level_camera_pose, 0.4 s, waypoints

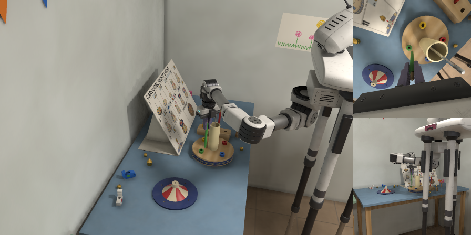R 175 907 1447, 0 100 0, 85 0 53, 11. Base. Camera 1912, 1 51 86, 100 -3 0
R544727612500600500585500553011 B500500500

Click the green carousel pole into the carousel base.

R543728612500600500585500553000
